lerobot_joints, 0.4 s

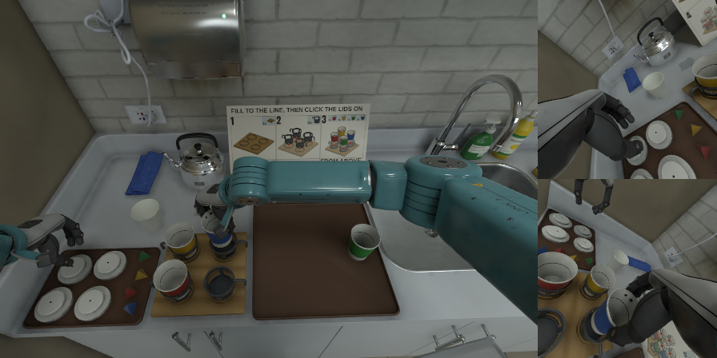R joints 63 18 -86 91 40 -56 41, 464 28 155, 0 0 -100, 77 64 0, 61, tips 16 9 125, 24 86 126, 6 85 125. L joints 8 42 -10 112 31 -72 23, 447 338 164, 0 0 -100, -100 0 0, 32, tips 15 -23 124, 23 -70 125, 6 -70 125. Torso joints 519. Base. Head -12 47. Camera 97 -16 676, 67 -14 -73, -21 -98 0
{"right_j1.pos": 63.4, "right_j2.pos": 18.2, "right_j3.pos": -86.1, "right_j4.pos": 91.2, "right_j5.pos": 40.3, "right_j6.pos": -55.9, "right_j7.pos": 41.2, "right_grip.pos": 64, "right_thumb_x.pos": 15.5, "right_thumb_y.pos": 9.2, "right_thumb_z.pos": 124.9, "right_index_x.pos": 23.8, "right_index_y.pos": 86.0, "right_index_z.pos": 125.7, "right_middle_x.pos": 6.2, "right_middle_y.pos": 85.0, "right_middle_z.pos": 125.4, "left_j1.pos": 8.4, "left_j2.pos": 42.4, "left_j3.pos": -9.9, "left_j4.pos": 112.0, "left_j5.pos": 31.1, "left_j6.pos": -72.2, "left_j7.pos": 22.8, "left_grip.pos": 33, "left_thumb_x.pos": 15.2, "left_thumb_y.pos": -23.1, "left_thumb_z.pos": 124.2, "left_index_x.pos": 23.5, "left_index_y.pos": -70.4, "left_index_z.pos": 125.2, "left_middle_x.pos": 6.4, "left_middle_y.pos": -70.2, "left_middle_z.pos": 124.8, "t1.pos": 519.0, "forward.pos": 0.0, "left.pos": 0.0, "turn_left.pos": 0.0, "pan.pos": -12.0, "tilt.pos": 47.0}

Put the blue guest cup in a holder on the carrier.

{"right_j1.pos": 59.5, "right_j2.pos": 17.2, "right_j3.pos": -87.3, "right_j4.pos": 86.5, "right_j5.pos": 37.1, "right_j6.pos": -51.4, "right_j7.pos": 40.4, "right_grip.pos": 62, "right_thumb_x.pos": 15.5, "right_thumb_y.pos": 10.2, "right_thumb_z.pos": 124.9, "right_index_x.pos": 23.8, "right_index_y.pos": 86.0, "right_index_z.pos": 124.7, "right_middle_x.pos": 6.1, "right_middle_y.pos": 83.5, "right_middle_z.pos": 125.5, "left_j1.pos": 8.4, "left_j2.pos": 42.4, "left_j3.pos": -9.9, "left_j4.pos": 112.0, "left_j5.pos": 31.1, "left_j6.pos": -72.2, "left_j7.pos": 22.8, "left_grip.pos": 33, "left_thumb_x.pos": 15.2, "left_thumb_y.pos": -23.0, "left_thumb_z.pos": 124.2, "left_index_x.pos": 23.5, "left_index_y.pos": -70.5, "left_index_z.pos": 125.1, "left_middle_x.pos": 6.4, "left_middle_y.pos": -70.3, "left_middle_z.pos": 124.8, "t1.pos": 518.9, "forward.pos": -0.2, "left.pos": 0.2, "turn_left.pos": 0.0, "pan.pos": -12.0, "tilt.pos": 46.9}
